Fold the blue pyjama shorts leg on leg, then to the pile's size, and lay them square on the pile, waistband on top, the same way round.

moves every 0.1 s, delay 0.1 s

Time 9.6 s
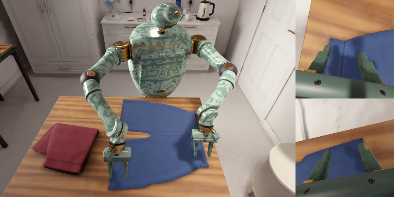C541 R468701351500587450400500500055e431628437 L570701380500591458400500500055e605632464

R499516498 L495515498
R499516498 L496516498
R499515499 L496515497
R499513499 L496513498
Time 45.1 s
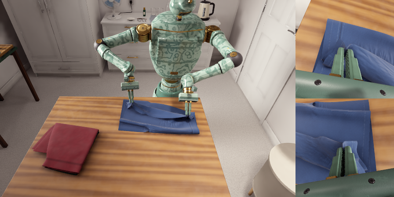C541 R473698475510575435401500485004e417640559 L563700451498562421400500503006e628635503

R499476484498501500500 L499487493
R499474483498501500500 L499486493
R499472481498501500500 L500485492
R499470480497501500500 L500485491e499489499
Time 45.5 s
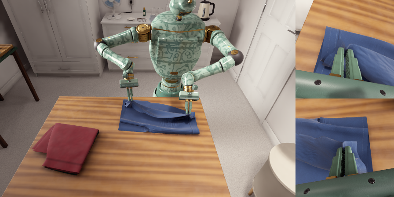C541 R473689468509574433401500486004e417639557 L562695448497562422400500503006e628632503

R499470479497501500500 L500486490499500500500e498488499
R499469477497501500500 L499485489
R499469476497501500500 L499486489
R499469476 L499486488
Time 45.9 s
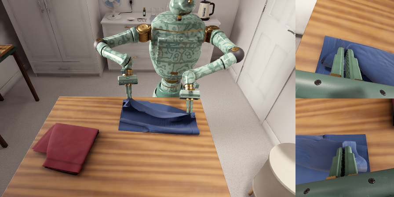C541 R472674457508571430401500488004e420636550 L562689442498561421400500503006e628627503

R499470474497501500500 L499486487
R499473473497501500500 L499487486
R499476472497501500500 L498489487
R499479471497501500500 L499490487
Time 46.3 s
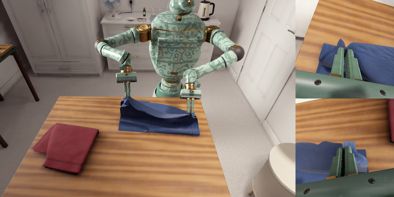C541 R472664446508569428401500489004e423634544 L562684437498561421400500503006e627625503

R499484471497501500500 L499490487
R499487471497501500500e512491482 L499490487
R499490472e512490483 L499491488
R499492475498501500500e512494484 L500492489
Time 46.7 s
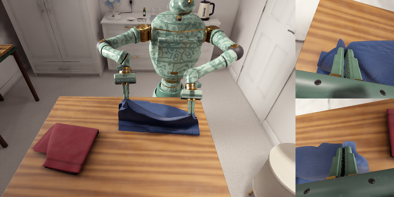C541 R472657432507566425400500490004e430631534 L561680431498561421400500503006e625623503

R499495477498501500500e512495485 L500493491
R498496480498501500500e509493490 L500494492
R499496485 L500495494
R500497492 L500497497
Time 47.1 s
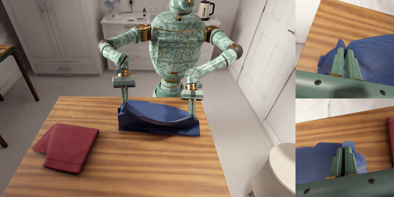C541 R472656423507565424400500491004e434629528 L561677427498561421400500503006e624623502

R500499498499500500500
hold
R500499501
L500499501
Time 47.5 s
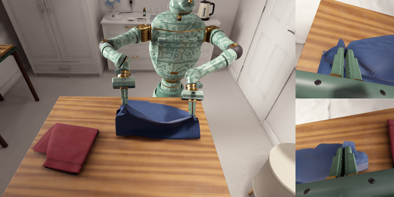C541 R471656422507564423400500491004e434629528 L561677426498561421400500503006e623623502

hold
hold
hold
hold
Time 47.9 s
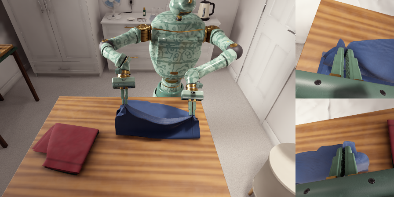C541 R472656422507564423400500491004e434629528 L561677426498561421400500503006e623623502

hold
hold
hold
hold
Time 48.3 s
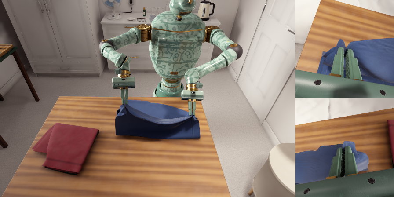C541 R472656422507564423400500491004e434629528 L561677426498561421400500503006e623623502

hold
hold
hold
hold
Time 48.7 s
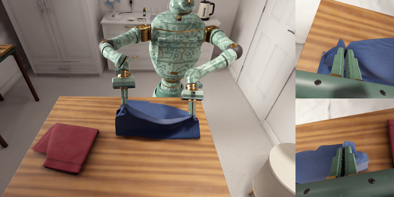C541 R472656422507564423400500491004e434629528 L561677426498561421400500503006e623623502

hold
hold
hold
hold
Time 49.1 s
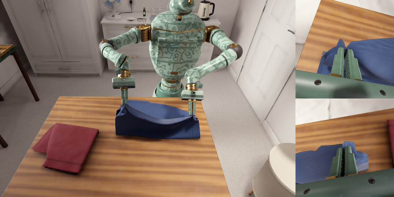C541 R472656422507564423400500491004e434629528 L561677426498561421400500503006e623623502

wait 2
R500502504 L501500502
R499504507 L501502504
R499506509500499500500 L501503505
R499507510 L501503505499500500500
